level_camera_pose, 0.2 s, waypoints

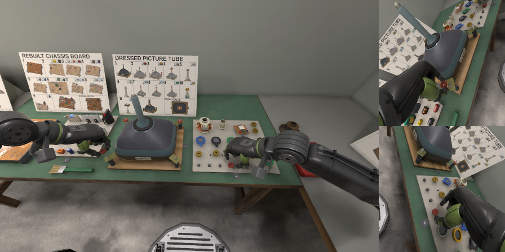R 164 480 265, 0 100 1, -68 -1 73, 19, tips 15 23 125, 15 71 126, 7 43 74, -10 41 66, -22 39 60. L -308 427 278, -1 100 1, -67 0 -75, 8, tips 15 -30 124, 15 -62 125, 7 -45 63, -10 -43 56, -22 -42 51. Base. Head 2 47. Camera 524, 0 73 68, 100 0 0
R541620316500600501432499573019t500500500i500500500m500500500r500500500l500500500 L423607320499600501433500425008t500500500i500500500m500500500r500500500l500500500 B500500500 E500500

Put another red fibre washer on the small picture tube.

Rl501500500 L424607319500600501433501425000t502491497i501509497
